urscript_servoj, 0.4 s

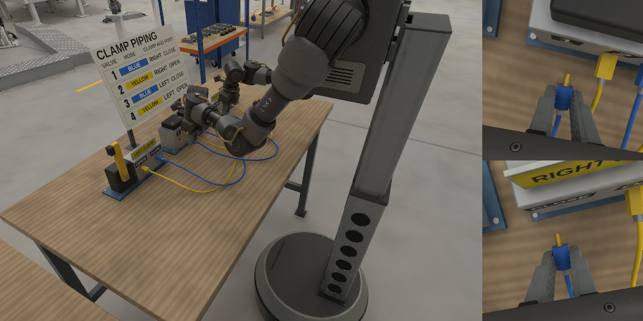R joints 20 0 -8 83 -35 -90 44, 561 -175 907, 23 -1 -97, -3 -100 0, 18. L joints 26 -3 -19 75 -41 -87 59, 567 89 908, 22 0 -97, -2 -100 0, 18. Torso joints 939. Base. Camera -57 881 1572, 36 -70 -61, -89 -45 0
servoj([0.3436, 0.0001, -0.1381, 1.4489, -0.6040, -1.5621, 0.7692]) # right
rq_move(213) # right
servoj([0.4503, -0.0437, -0.3396, 1.3032, -0.7166, -1.5128, 1.0330]) # left
rq_move(213) # left
set_torso([0.939])
set_base([0.000, 0.000, 0.0000])

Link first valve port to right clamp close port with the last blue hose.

servoj([0.3605, 0.0026, -0.1236, 1.4189, -0.6061, -1.5530, 0.7566]) # right
rq_move(255) # right
servoj([0.4689, -0.0377, -0.3322, 1.2741, -0.7190, -1.4948, 1.0173]) # left
rq_move(255) # left
set_base([0.000, 0.000, -0.0001])
